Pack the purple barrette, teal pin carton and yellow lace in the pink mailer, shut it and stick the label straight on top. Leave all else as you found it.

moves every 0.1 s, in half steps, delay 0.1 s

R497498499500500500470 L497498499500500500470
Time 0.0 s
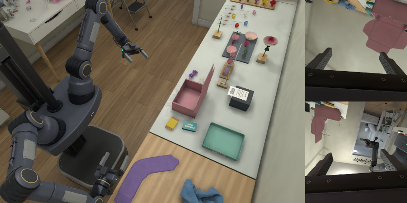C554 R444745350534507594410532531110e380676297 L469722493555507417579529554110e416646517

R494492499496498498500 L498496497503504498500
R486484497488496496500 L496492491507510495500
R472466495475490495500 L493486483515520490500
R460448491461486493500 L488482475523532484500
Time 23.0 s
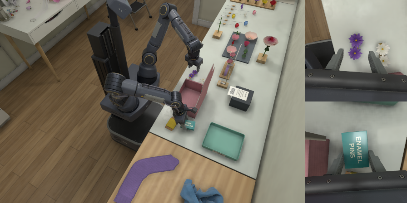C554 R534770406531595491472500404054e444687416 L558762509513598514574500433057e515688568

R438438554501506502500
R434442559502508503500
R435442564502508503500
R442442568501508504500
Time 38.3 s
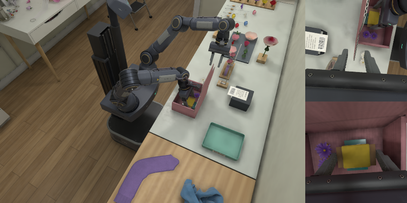C554 R546771444529595485454500411089e462688423 L579721474485593465408499538037e532695542

hold
hold
hold
hold
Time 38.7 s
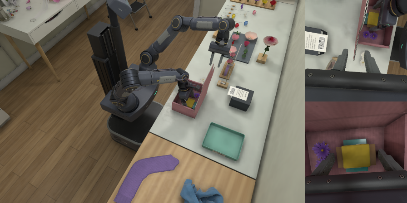C554 R546772444529595485455500411099e462689423 L579721474485593465408499538037e532695542

hold
hold
R498486501
R497472502
R491450504
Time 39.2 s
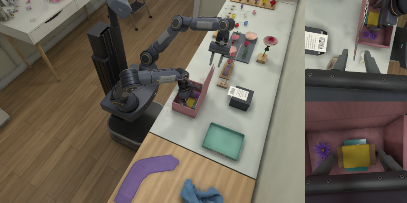C554 R546771444529595485455500411098e462688423 L579722474485593465408499538037e532695542

R488432503499500498460
R483420500495494493460e460488501
R478416493490486490460
R472418480484476484500
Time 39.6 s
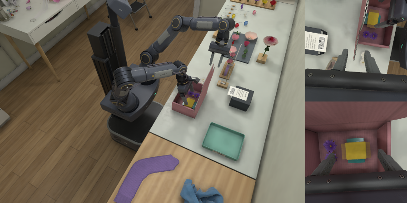C554 R543756445532593484458499409098e455686423 L579722474485593465408499538037e532695542

R469420475481466479500
R466426472480460477460
R466426472481458479464
R471430471484456484500
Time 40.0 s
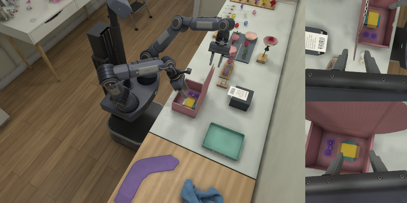C554 R536739439550585483482491402058e435682425 L579721474485593465408499539037e532695542

R478432471485454488500
R485436467486452490500
R492444464489450495500
R505452461490448500500
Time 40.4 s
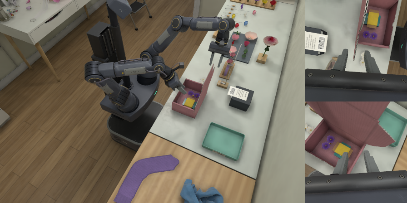C554 R532725432562579494515481403036e419682430 L579721474485593465408499538037e533695542

R515460458491448504500
R524474457494448509500
R527486458497452514500
R531498460499454520500
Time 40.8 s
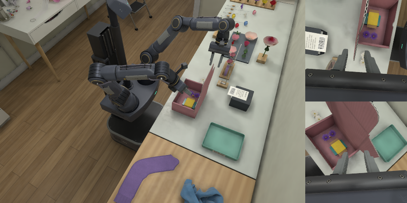C554 R536718423557581513551479416036e424682427 L579721474485593465408500538037e533695542

R533506463502456525500
R534512465502460528500
R532514466500464529500
R520512477499474523500
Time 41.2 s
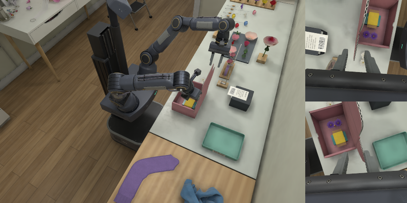C554 R544720415533590529577492437036e448688416 L580722474485593466408500538037e532695542

R512508485500482517500
R503502493498492508500
R501500497
hold
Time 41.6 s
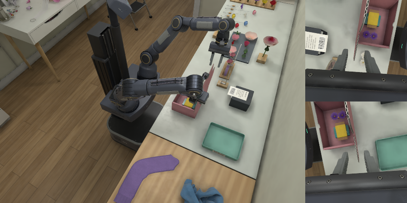C554 R546721412520593531584500446036e464694413 L579721474485593466408499538037e532695542

hold
R500510507 L496510498
R501522512 L492522496
R501534516500502500500 L488536493500498500500
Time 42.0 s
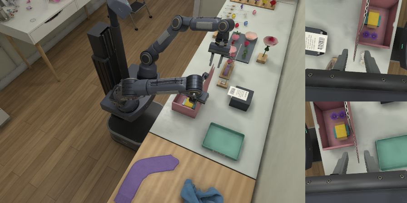C554 R546723413520593531584500446036e463694413 L579723474485593466408499538037e532694543

R502542518500502500464 L486544490499498498463
R503540515500502500500 L487538492499498498500
R501528512 L491526494
R500514507 L493514497
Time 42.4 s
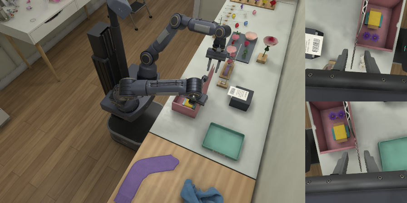C554 R547731416520593531583500445034e460693413 L577731472486593465407500537037e530693546

hold
hold
hold
hold
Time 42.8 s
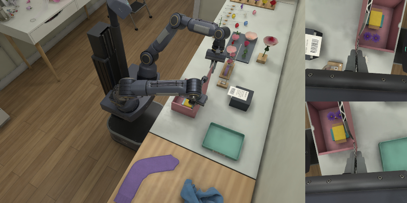C554 R547732416520593531583500445002e460693413 L576733472486593465407500537002e530693547

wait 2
R497498502500508500500 L496498501500490500500
R495498503500518500500 L494498502500482500500
R493498507500528500500 L491498501500474500500
R493500507500536500500 L489498502500466500500
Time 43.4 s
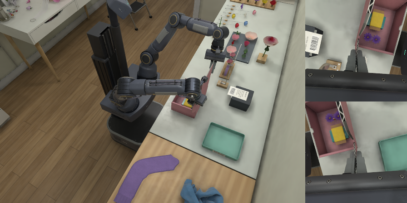C554 R547732416523593529578500438002e458692413 L576733472489593464404500529002e529692548

R492498510500538500500 L489498502500462500500
R492498510500538500500 L488498501500462500500
R494498509500538500500 L490498500500462500500
R494498509500536500500 L487498499502462499500
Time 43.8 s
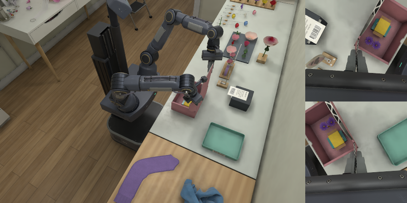C554 R546732418530593522558500418002e451688417 L574733472499593462400500502002e522688551

R495498511500538500500 L489498498502462499500
R495498511500538500500 L489498498500462500500
R496498512500536500500 L489500498500462500500
R495500511499538498500 L489500498500462500500
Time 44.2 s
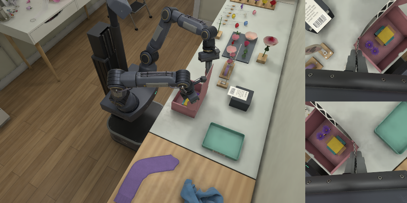C554 R545732420535593513533500406002e447686420 L572733472510593463404500474002e517686553

R496500512499538498500 L488500496500462500500
R496500512499538498500 L486498497500462500500
R496500512499538496500 L486500497499462498500
R495500513499536496500 L486500497498464497500
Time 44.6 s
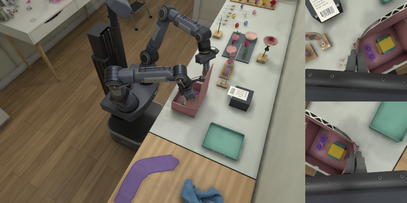C554 R544732422538592501505499400002e444684423 L570733471521592467415500447002e513684554

R495500513498536494500 L486500497497464495500
R493502514497536492500 L484502498495464493500
R491502516497534488500 L483502500493466493500
R490504517497534485500 L481504501490466490500
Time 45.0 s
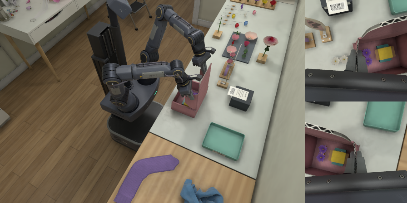C554 R543733424542590489478498402002e441682426 L567733471533590471432502426002e508682555

R488506515496532483500 L479506502489468488500
R484508516495530479500 L477508501487470485500
R481512518492524474500 L475510505484476480500
R478514517490520471500 L472514509481480476500
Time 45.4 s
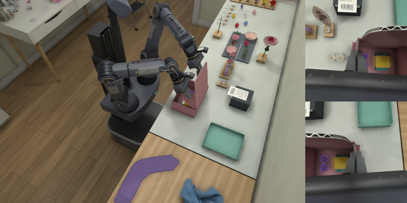C554 R540734427550583475456499410002e435681429 L563735471550582473451500413002e503681558

R475518517489514469500 L473516511482486474500
R476522514486508466500 L473520511481492469500
R476524514485504467500 L475522512481496469500
R475526512483502468500 L477524513483498471500
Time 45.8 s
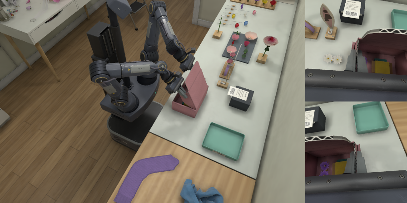C554 R536738431566565463449503414002e425681430 L558739473569565467458497409002e497681565

R476528511483502468500 L479526512483498468500
R480528509484500470500 L481526511486500469500
R485524506486500476500 L486522507488500475500
R489518505490500482514 L489514505492500481500
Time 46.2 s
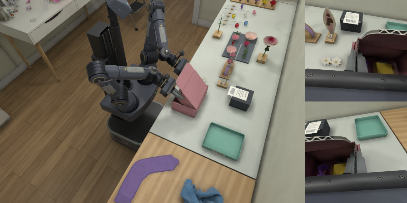C554 R531744433579542456450504413002e422682430 L553745475581542460457496410002e496681567

R493510505496500491500 L495506503496500491500
R497504502499500498500 L498502501
L500500500500500500500
hold
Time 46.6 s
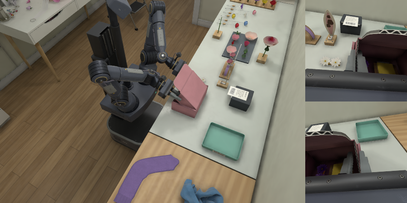C554 R530746434582536455451504413016e425681430 L552746476583536459457496410002e497681565

L498498501
hold
hold
hold
R489494505
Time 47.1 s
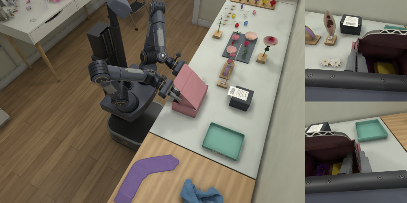C554 R530746434582536455450504413016e425681430 L552746476584536458457497410002e497681565

R476488511
R460480520504502502500
R450476519510504508514
R459480504521508517500
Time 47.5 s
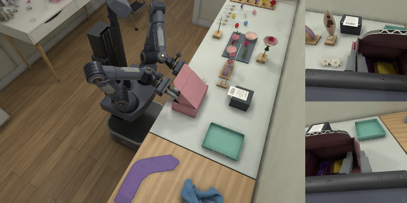C554 R524743436581538455450505414016e419682429 L552746476584536458457497410002e497681565

R475484488532512526500
R485486479541514532500
R490488475545514535500
R490486475546514536500
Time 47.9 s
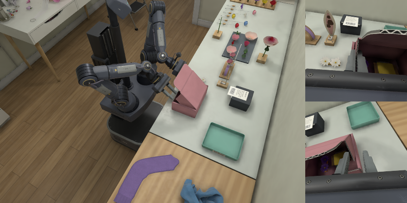C554 R519740434567563461440515421030e409685429 L552746476584536459457497410002e497681565

R491488477545514535500
R490488478547514533500
R491486480549512532500
R493484483549512529500
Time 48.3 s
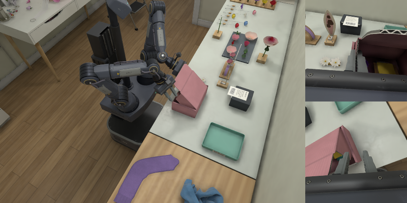C554 R517737428544588482428523435030e413684429 L552746476584536459457497410002e497681565

R494484487550510527506
R496484491553508522500
R499484496555508513500
R501486502558506507500
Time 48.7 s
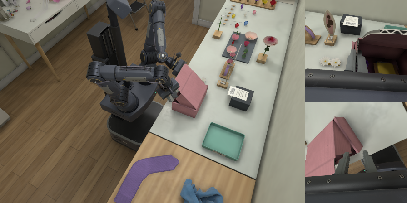C554 R516733425527595516419532451031e422682429 L552746476583536459457497410002e497681565

R503486505558504499500
R507486510558504492500
R507488514555504484500
R508488519556504479500
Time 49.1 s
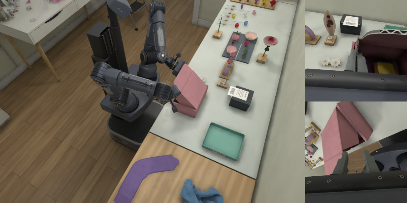C554 R518730426530579553418550471036e429682428 L552746476583536459457497410002e497681565

R506488520555504477500
R505486521554506476500
R502484521552508474500
R492478527551514475500
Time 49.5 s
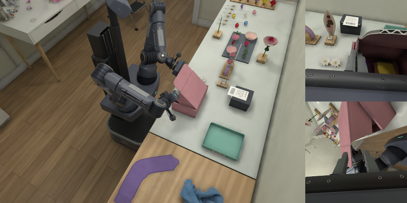C554 R519728430544546577428570499036e430682426 L552746476583536459457497410002e497681565

R481474530544518480500
R476476529533518485500
R480484521519514492500
R489492512509508496500
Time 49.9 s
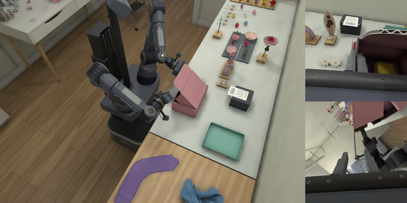C554 R516724436558516580440575528036e424682428 L552746476584536459457497410002e497681565

R495496506
hold
hold
R507502510
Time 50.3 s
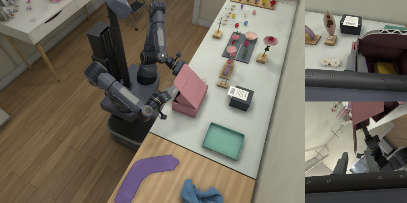C554 R515723437560513579442575531036e421682429 L552746476584536459457497410002e497681565

R515504521499498498500
R525508536498498497500
R531512542498500497464
R528510537498500497500
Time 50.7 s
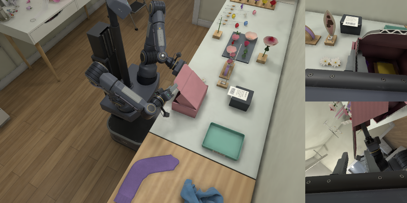C554 R519724442559513580442576530036e422682429 L552746476584536459457497410002e497681565

R519506528 L498498501500500500514
R508502516499500498500
L498498501497500499500
hold
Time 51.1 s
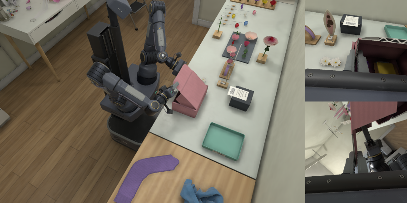C554 R523726447559513579444577529003e424682428 L552746476583536459457497410013e497681565

hold
hold
L487494506
L474486515502500499514
L462474533506496501500
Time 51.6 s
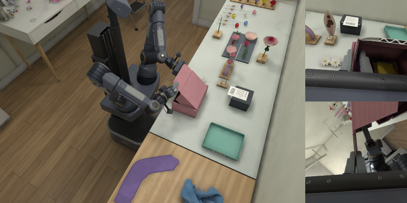C554 R523726447559513579444577529002e424682428 L552746476584536458457496410016e497681565

R498500501 L461464553511488505500
L495456574521474510500
L533452584532464515540
L551442564533464521540
